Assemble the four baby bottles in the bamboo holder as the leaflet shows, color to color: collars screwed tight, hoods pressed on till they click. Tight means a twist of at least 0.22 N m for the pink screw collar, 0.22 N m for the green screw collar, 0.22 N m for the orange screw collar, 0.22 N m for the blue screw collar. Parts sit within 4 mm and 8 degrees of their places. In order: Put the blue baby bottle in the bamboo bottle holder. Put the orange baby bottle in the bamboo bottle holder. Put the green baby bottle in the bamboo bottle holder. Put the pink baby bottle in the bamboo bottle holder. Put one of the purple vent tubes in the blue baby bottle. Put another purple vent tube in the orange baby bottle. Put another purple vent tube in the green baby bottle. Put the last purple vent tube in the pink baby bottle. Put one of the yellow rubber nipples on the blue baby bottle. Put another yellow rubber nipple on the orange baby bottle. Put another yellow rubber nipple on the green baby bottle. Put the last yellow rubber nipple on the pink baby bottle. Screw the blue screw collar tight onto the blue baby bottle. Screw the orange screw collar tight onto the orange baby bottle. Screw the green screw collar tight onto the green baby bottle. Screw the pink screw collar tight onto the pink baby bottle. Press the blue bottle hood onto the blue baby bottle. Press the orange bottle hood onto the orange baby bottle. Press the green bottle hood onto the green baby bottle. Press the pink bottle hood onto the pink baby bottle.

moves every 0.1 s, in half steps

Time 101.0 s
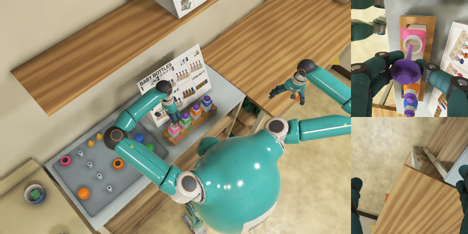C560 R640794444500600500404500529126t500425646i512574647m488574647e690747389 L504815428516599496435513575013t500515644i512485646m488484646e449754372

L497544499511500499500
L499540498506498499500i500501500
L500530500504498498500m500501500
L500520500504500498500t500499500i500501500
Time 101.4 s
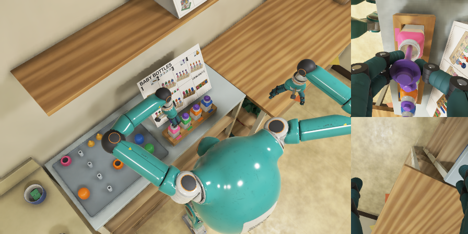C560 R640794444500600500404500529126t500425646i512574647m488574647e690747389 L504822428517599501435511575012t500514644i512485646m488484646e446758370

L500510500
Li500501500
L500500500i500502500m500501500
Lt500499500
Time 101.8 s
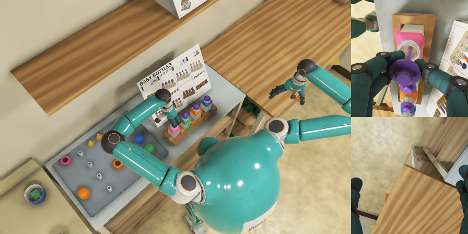C560 R640794444500600500404500529126t500425646i512574647m488574647e690747389 L504824428517598502435510575010t500513644i512486646m488485646e446759370

hold
L500506500499500503500m500501500
L500512500498500505500t500499500i500501500
L503518501496500506500
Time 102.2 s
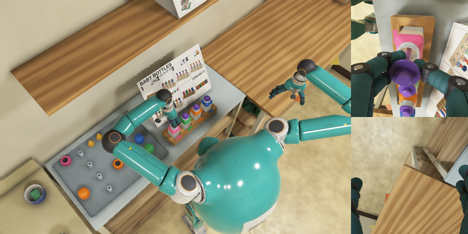C560 R640794444500600500404500529126t500425646i512574647m488574647e690747389 L504825428515599501435509575009t500513644i512487646m488486646e446759371

L503520501496500506500t500499500m500501500
L500516500496500506500t500499500i500501500
L500512500
Lt500499500m500501500
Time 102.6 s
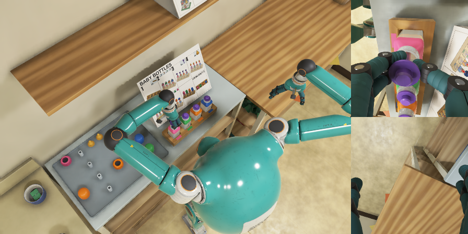C560 R640794444500600500404500529126t500425646i512574647m488574647e690747389 L504829428511599499434508575007t500511644i512488646m488486646e448760373

hold
Lt500502500i500498500m500499500
Lt500508501i500493501m500495501
Lt500511501i500490500m500492500
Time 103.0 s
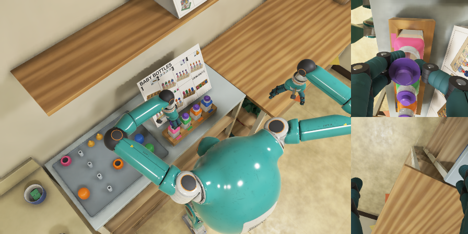C560 R640794444500600500404500529126t500425646i512574647m488574647e690747389 L505829428511599499434508575010t500513644i512486646m488485646e448760373

Lt500511501i500492500m500493500
L500502500t500510501i500495500m500495500
L500502500498500501500t500508501
Lt500503500
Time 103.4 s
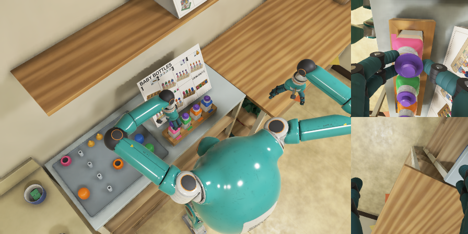C560 R640794444500600500404500529126t500425646i512574647m488574647e690747389 L505829428511599498434509575030t500526645i512478646m488478646e448760374

Lt500504500i500495500m500495500
Lt500505500i500492500m500492500
hold
hold
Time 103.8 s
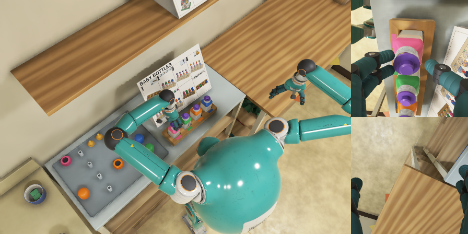C560 R640794444500600500404500529126t500425646i512574647m488574647e690747389 L505829428511599498434509575041t500530645i512471647m488471646e448760374

hold
hold
hold
hold
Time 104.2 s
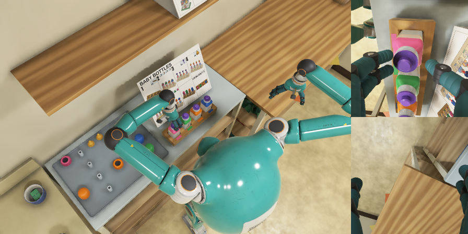C560 R640794444500600500404500529126t500425646i512574647m488574647e690747389 L505829428511599498434509575043t500531645i512470647m488470646e448760374

L500484500
L498466496500504500500t500497500i500504500m500504500
L492458488500514500500i500502500m500502500
L485462479501526502500i500503500m500503500
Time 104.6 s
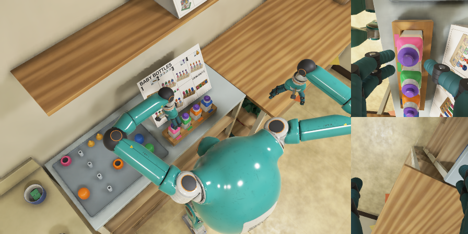C560 R640794444500600500404500529126t500425646i512574647m488574647e690747389 L503822426511599498440508580038t500528645i512473647m488473646e448757372

L475474468501538502500t500497500i500502500
L468490458501546502500t500497500i500503500m500503500
L460498451502556504500t500499500i500501500m500501500
L457504446502562504500t500501500e477500446
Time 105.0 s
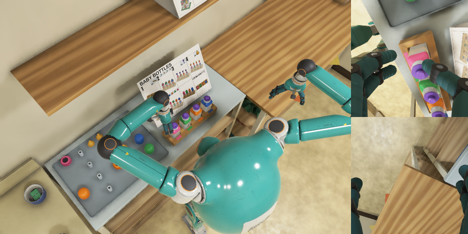C560 R640794444500600500404500529126t500425646i512574647m488574647e690747389 L495819417507600496474506596034t500526645i512475646m488475646e444757364

L456514444504564503500i500499500e477504442
L456522444504564503500e478508439
L456534444504564503500
L456540444504564503500
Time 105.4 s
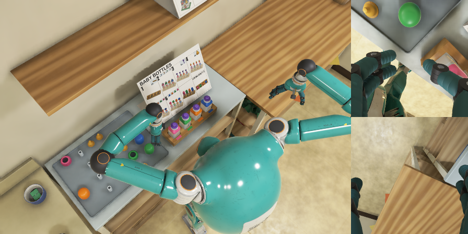C560 R640794444500600500404500529126t500425646i512574647m488574647e690747389 L486825405503600496522503597036t500527645i512474647m488474646e438759350

L458544443504564503500
L456542444504566503500
L456542444503564501500
L456544444503564501500
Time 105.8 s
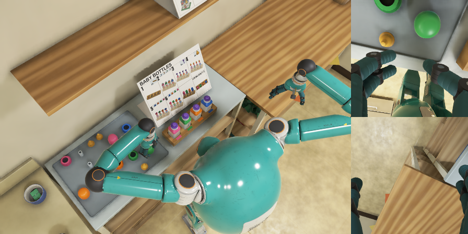C560 R640794444500600500404500529126t500425646i512574647m488574647e690747389 L476835392500600497566502575036t500527645i512474647m488474646e435763334

L460542448504558500500
L467536456504548500500
L476530470502536499500
L484522481500524500500
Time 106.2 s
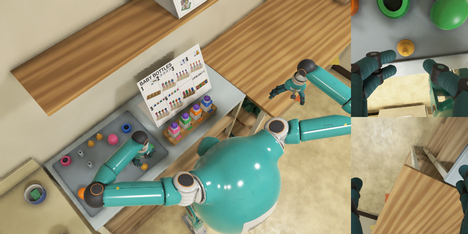C560 R640794444500600500404500529126t500425646i512574647m488574647e690747389 L470842384500600500587500550036t500527645i512474647m488474646e436764321

L491512491500512500500
hold
hold
hold
L500520500
